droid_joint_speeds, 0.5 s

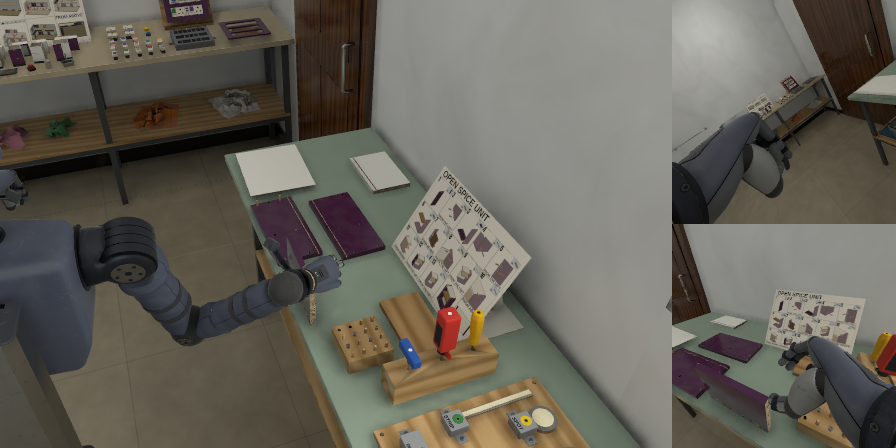R joints 15 10 107 127 38 -101 -6, 175 -619 1075, 63 -4 -77, 20 -96 21, 45, tips 15 17 124, 23 77 125, 7 77 125, -10 40 66, -21 39 60. L joints 39 22 -40 136 10 -92 47, 498 50 1183, 43 -22 -88, -87 14 -47, 0, tips 21 -44 80, 17 -48 124, 6 -43 74, -10 -40 66, -22 -39 60. Torso joints 818. Base. Camera -871 -386 2086, 75 -20 -63, -25 -97 1

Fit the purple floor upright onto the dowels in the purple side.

[0.06, -0.17, 0.00, -0.21, -0.22, 0.13, 0.06, 0.53, 0.000, 0.000, 0.000, 0.000, 0.000, 0.000, 0.000, 0.000, 0.000, 0.000, 0.000, 0.000, 0.000, 0.000, 0.000, 0.00, 0.00, 0.00, 0.00, 0.00, 0.00, 0.00, 1.00, 0.000, 0.000, 0.000, 0.000, 0.000, 0.000, 0.000, 0.000, 0.000, 0.000, 0.000, 0.000, 0.000, 0.000, 0.000, 0.000, 0.000, 0.000, 0.000]
